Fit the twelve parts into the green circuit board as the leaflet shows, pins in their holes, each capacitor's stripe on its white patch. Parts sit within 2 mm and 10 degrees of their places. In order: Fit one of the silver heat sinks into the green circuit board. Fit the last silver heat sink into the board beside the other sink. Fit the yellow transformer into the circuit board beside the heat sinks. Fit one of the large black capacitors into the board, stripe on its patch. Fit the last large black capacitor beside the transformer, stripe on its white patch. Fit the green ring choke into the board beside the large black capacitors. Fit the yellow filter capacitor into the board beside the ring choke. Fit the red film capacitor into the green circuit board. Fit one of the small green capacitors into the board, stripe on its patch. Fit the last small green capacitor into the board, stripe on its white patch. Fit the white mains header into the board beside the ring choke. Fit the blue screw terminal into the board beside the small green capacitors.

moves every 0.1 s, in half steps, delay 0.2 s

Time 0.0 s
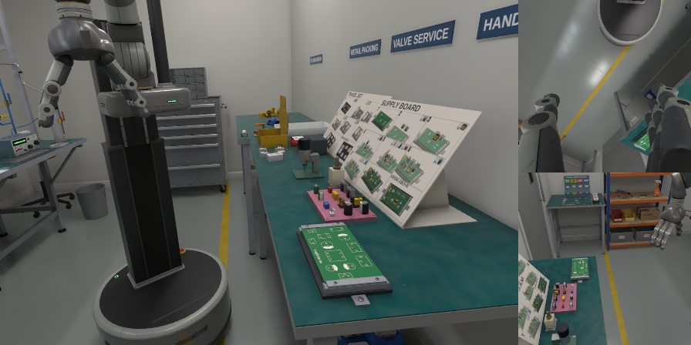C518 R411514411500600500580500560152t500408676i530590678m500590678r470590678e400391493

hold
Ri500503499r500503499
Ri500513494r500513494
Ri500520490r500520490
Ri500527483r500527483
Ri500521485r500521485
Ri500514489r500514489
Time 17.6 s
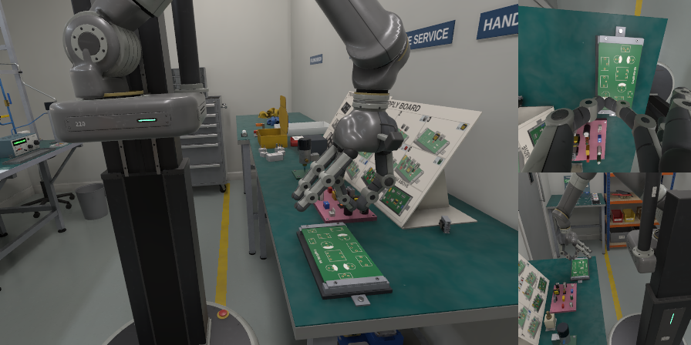C518 R544559382493600499401493493000t500488675i530616664m500508678r470610668e491417417

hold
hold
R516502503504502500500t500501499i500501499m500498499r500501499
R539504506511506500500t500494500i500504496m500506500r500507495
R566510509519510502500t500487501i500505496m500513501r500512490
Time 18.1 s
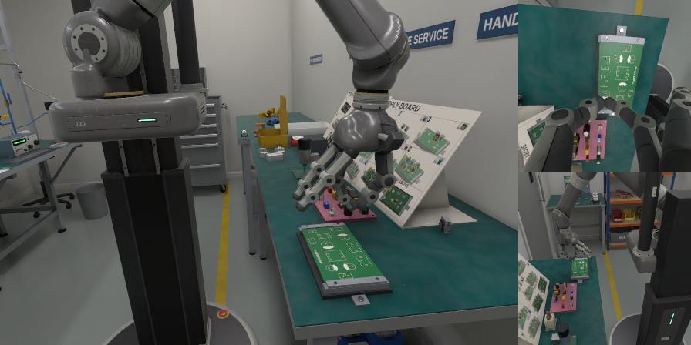C518 R544559383493600500401493493000t500488675i530616664m500508678r470610668e492418417

R590516512526512500500t500486501i500506495m500515501r500512490
R606524517530514500500r500508493
R610526517533516499500t500495500i500505496
R602526515531516498500i500505496
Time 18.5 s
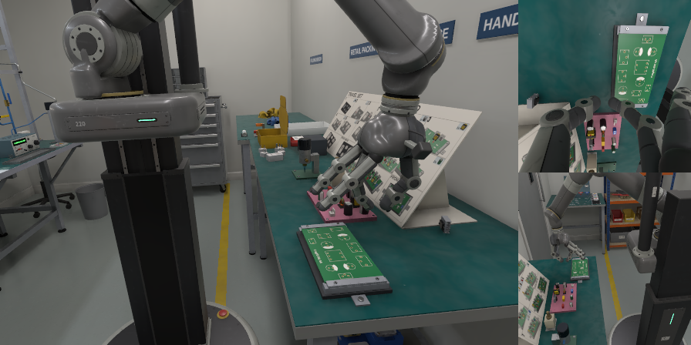C518 R561562385492598516400492499021t500477676i530619662m500521678r470622659e501432408

R594524514528514495500i500505496
R586522513527512494500
R574520510522512494500
R563520510519510495500
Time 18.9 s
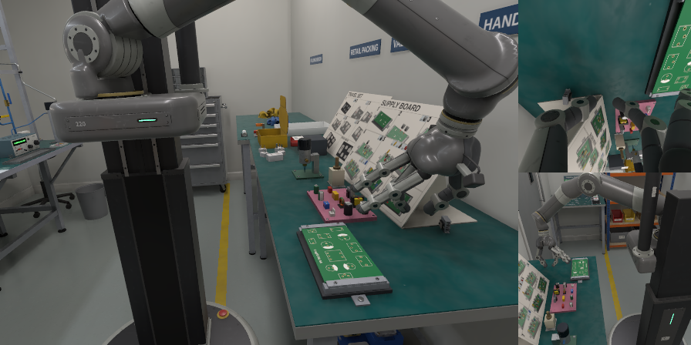C518 R583567390495593538401492508027t500474676i530623658m500524678r470624657e509456396

R557516509517510496500
R547516507515508496500
R537514505510506496500
R521508502506504496500
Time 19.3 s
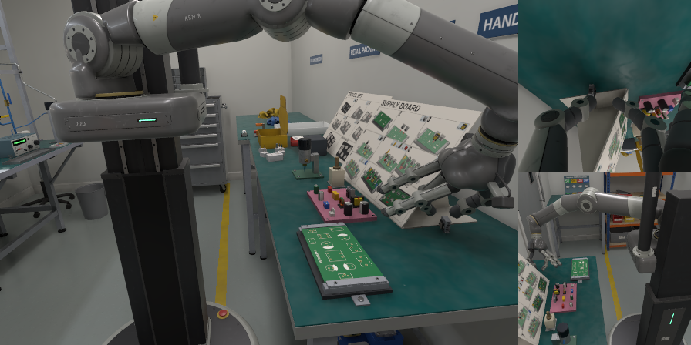C518 R595570392499587549401491514027t500474676i530624657m500524678r470624657e511473392

R508504501503502497500
R502500501
hold
hold
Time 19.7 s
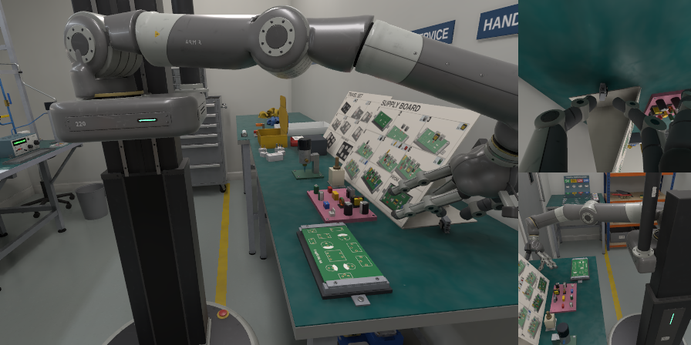C518 R600573393502585553402492516027t500474676i530624657m500524678r470624657e510487389

R498508504
R501514507
R502520512
R501524513
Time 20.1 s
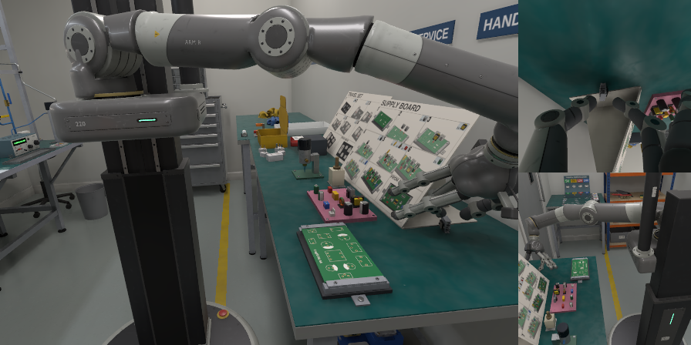C518 R600574393503584554402493516027t500474676i530624657m500524678r470624657e510488389

R500526515
R500524515
R502518512
R501514509
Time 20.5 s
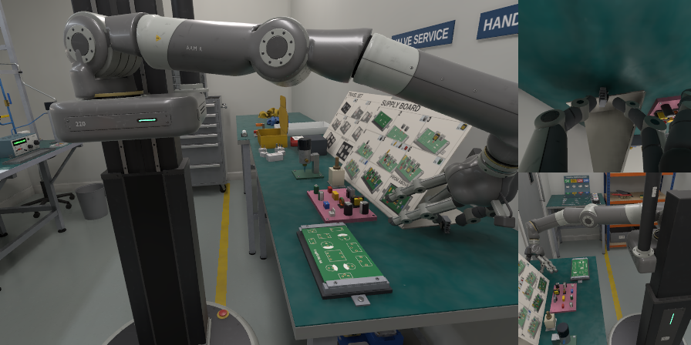C518 R601579396502584554402493516027t500474676i530624657m500524678r470624657e510492391

R499510506
R500506504
hold
hold
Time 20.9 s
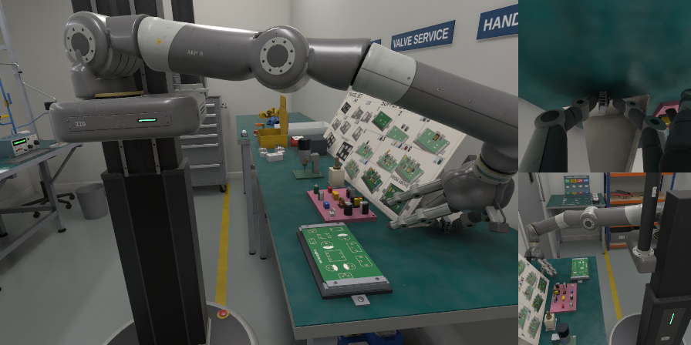C518 R601582398502584554402493516027t500474676i530624657m500524678r470624657e510494391

hold
Rt500505500m500494500
hold
Rt500505500m500494500
Rt500505500m500494500
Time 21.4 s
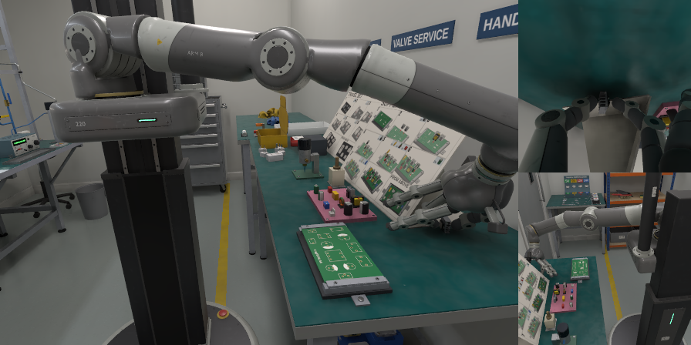C518 R601582398503584554402493516020t500477676i530624657m500520679r470624657e510494391

Rt500505500m500494500
Rt500501500m500498499
Rt500504498i500498501m500492496r500498502
Rt500508496i500494505m500486493r500495505
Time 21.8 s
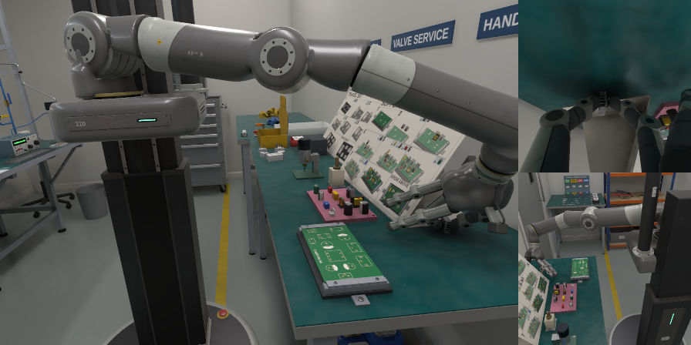C518 R601582398503584554402493516014t500480676i530624657m500517679r470624657e510494391

Rt500512495i500493506m500482492r500493506
Ri500492506m500483493r500492506
Ri500492506r500492506
Ri500492506r500492506
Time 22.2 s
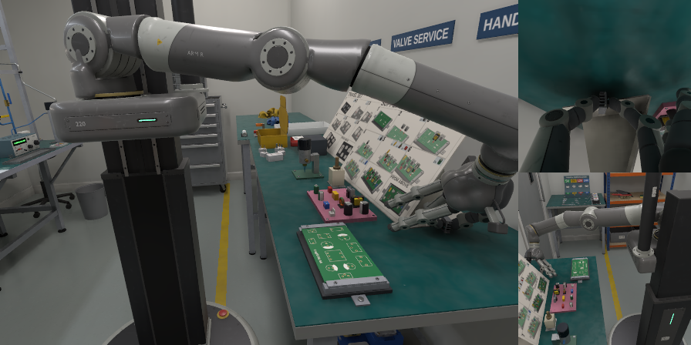C518 R601582398503584554402493516012t500480675i530619662m500515677r470619662e510494391

Ri500492505r500492505
Ri500492505r500492505
R499496497i500492505r500492505
R499492493i500492505r500492505
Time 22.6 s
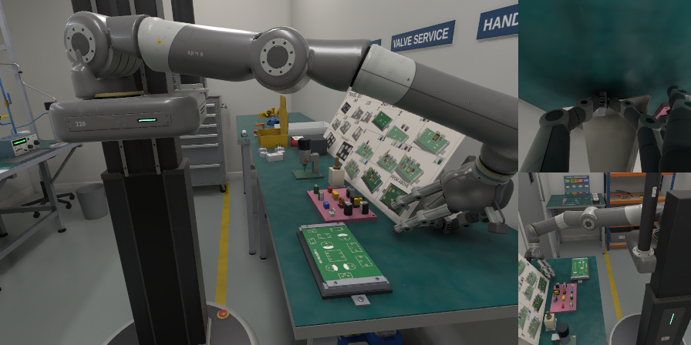C518 R601582398503584554402493516012t500481675i530607670m500515677r470607670e510494391

R496490483i500493504m500484494r500492504
R494488473
R487490470500498500500
R474494469500496500500i500498501r500496501
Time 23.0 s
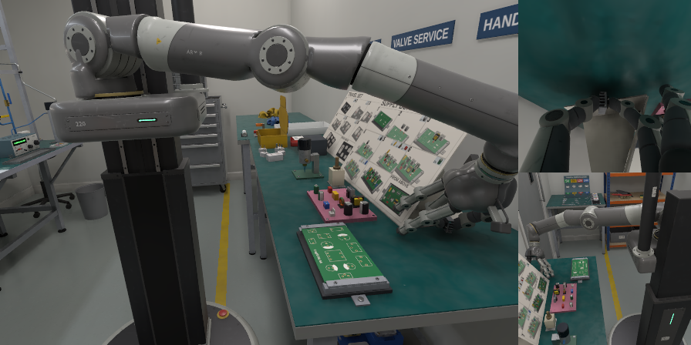C518 R601581396503584554402493516012t500481675i530599675m500515678r470599675e510493390

R467496471500494500500
R458498467500494500500
R446498458499492502500
R446496458499492502500
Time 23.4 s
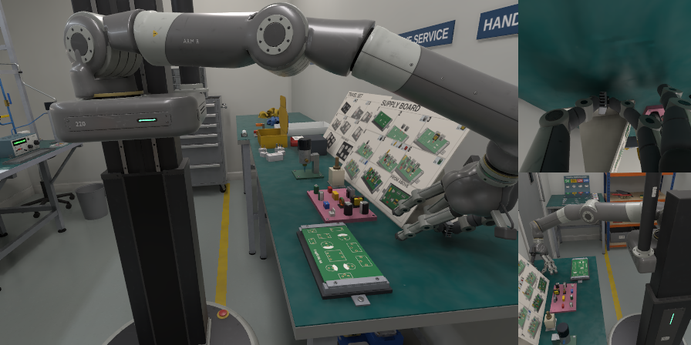C518 R593580388501584554401493512012t500481675i530597676m500515678r470594676e509483387

R455498463500494500500
R470498479
R487498490499498502500
hold
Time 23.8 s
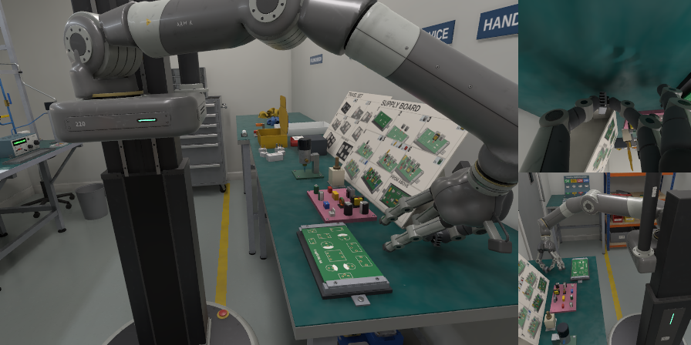C518 R584579380499584554401493508012t500481675i530597676m500515678r470594676e507473383

hold
R500502500
R500508500502500496500
R500512500502500494500
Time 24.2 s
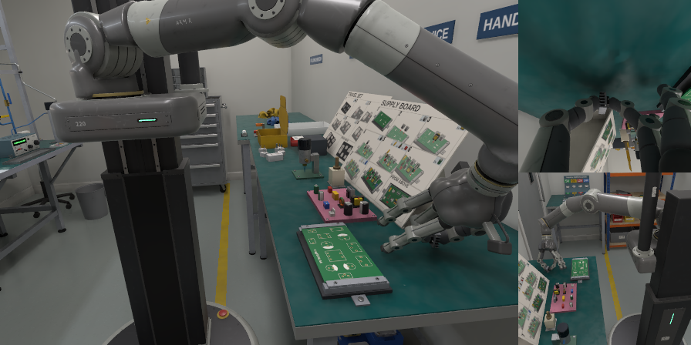C518 R583579380498585553401492508012t500481675i530597676m500515678r470594676e507474383

R498512499
R498510499
R500506500
R500504500
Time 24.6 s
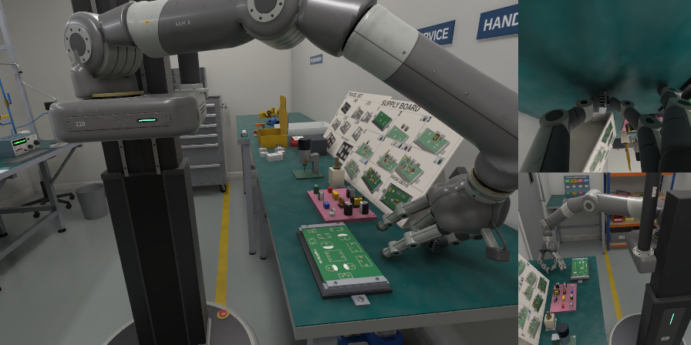C518 R583582380500584554400495508012t500481675i530597676m500515678r470594676e507475382

hold
hold
Rt500508497i500499500m500488496
Rt500503499m500496499
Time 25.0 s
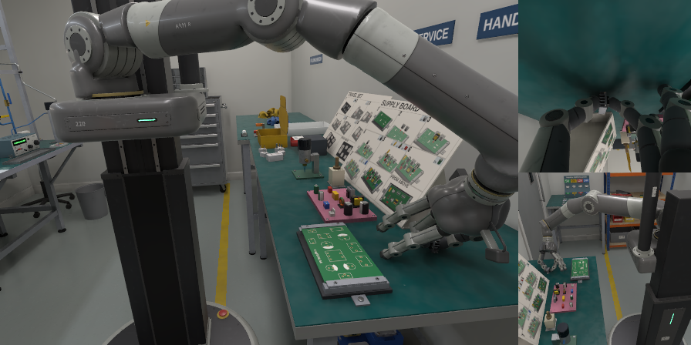C518 R583582380499584554400494508012t500481675i530598675m500515678r470594676e507476382

Rt500499500i500500501m500501500
Rt500498500i500500501m500502500
R500500500t500496500m500503499
Rt500496500i500502499m500503500
